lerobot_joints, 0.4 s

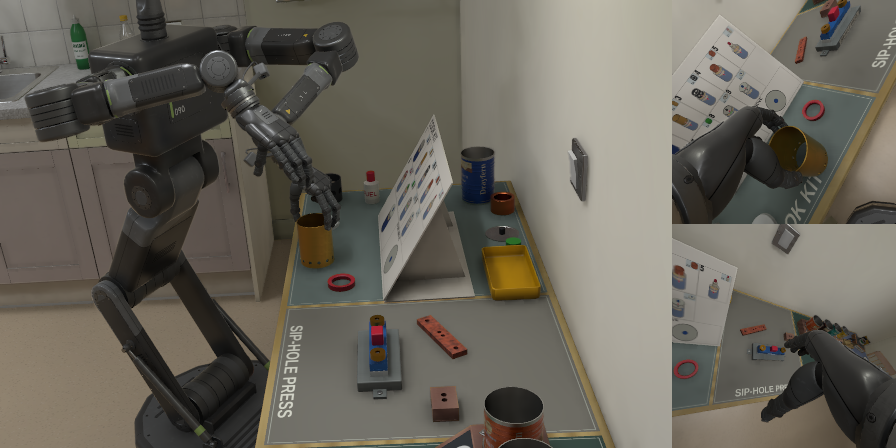R joints 113 56 -100 98 -102 69 -135, 538 -285 334, 0 1 -100, 100 0 0, 96, tips 15 -12 123, 21 106 124, 4 106 125, -13 107 122, -28 104 102. L joints 94 8 -114 106 49 -76 110, 427 -46 111, 0 0 -100, -100 1 0, 72, tips 15 -4 125, 24 -91 125, 6 -91 125, -10 -40 58, -21 -40 53. Torso joints 385. Base. Camera 1418 -1454 925, -50 75 -43, 85 52 -8
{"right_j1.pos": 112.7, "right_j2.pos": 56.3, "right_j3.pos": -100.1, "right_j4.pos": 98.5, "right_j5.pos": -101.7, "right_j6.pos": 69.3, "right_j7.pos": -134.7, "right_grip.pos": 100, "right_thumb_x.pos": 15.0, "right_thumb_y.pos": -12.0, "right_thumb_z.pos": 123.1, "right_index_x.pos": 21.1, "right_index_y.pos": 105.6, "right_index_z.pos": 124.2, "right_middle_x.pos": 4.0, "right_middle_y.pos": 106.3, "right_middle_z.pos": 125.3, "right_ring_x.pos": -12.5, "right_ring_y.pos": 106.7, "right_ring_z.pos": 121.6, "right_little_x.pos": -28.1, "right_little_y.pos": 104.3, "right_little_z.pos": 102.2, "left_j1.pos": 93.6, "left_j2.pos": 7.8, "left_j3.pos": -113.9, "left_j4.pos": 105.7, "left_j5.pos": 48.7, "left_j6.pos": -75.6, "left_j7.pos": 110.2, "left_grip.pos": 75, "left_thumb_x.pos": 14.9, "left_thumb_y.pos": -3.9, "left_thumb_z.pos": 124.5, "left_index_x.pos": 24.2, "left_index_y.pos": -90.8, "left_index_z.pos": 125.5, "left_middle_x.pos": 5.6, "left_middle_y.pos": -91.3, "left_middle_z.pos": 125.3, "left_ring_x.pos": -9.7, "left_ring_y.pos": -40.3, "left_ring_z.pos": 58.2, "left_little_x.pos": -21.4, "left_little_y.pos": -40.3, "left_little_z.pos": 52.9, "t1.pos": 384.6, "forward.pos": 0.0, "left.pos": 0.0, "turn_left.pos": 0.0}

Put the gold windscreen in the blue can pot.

{"right_j1.pos": 112.5, "right_j2.pos": 56.4, "right_j3.pos": -100.2, "right_j4.pos": 98.6, "right_j5.pos": -101.8, "right_j6.pos": 69.1, "right_j7.pos": -134.6, "right_grip.pos": 100, "right_thumb_x.pos": 14.9, "right_thumb_y.pos": -12.0, "right_thumb_z.pos": 123.1, "right_index_x.pos": 21.1, "right_index_y.pos": 105.6, "right_index_z.pos": 124.2, "right_middle_x.pos": 3.9, "right_middle_y.pos": 106.3, "right_middle_z.pos": 125.3, "right_ring_x.pos": -12.6, "right_ring_y.pos": 106.7, "right_ring_z.pos": 121.6, "right_little_x.pos": -28.2, "right_little_y.pos": 104.3, "right_little_z.pos": 102.2, "left_j1.pos": 101.2, "left_j2.pos": 10.1, "left_j3.pos": -108.0, "left_j4.pos": 109.0, "left_j5.pos": 57.6, "left_j6.pos": -78.6, "left_j7.pos": 106.0, "left_grip.pos": 60, "left_thumb_x.pos": 15.2, "left_thumb_y.pos": -17.4, "left_thumb_z.pos": 124.6, "left_index_x.pos": 23.6, "left_index_y.pos": -83.0, "left_index_z.pos": 125.8, "left_middle_x.pos": 5.7, "left_middle_y.pos": -85.3, "left_middle_z.pos": 124.5, "left_ring_x.pos": -9.5, "left_ring_y.pos": -40.9, "left_ring_z.pos": 57.3, "left_little_x.pos": -21.4, "left_little_y.pos": -41.4, "left_little_z.pos": 50.7, "t1.pos": 386.7, "forward.pos": -0.1, "left.pos": 0.1, "turn_left.pos": 0.0}
